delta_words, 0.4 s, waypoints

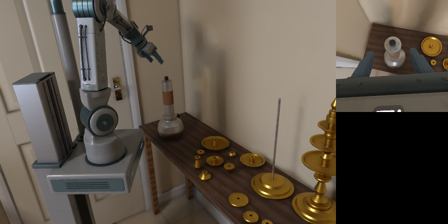R -88 311 1379, 45 78 44, 70 0 -71, 70. Base. Camera 776, -3 40 92, 100 8 0

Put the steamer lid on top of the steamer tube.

R left 1 up 3 near 1 tipaway 0 B500500500
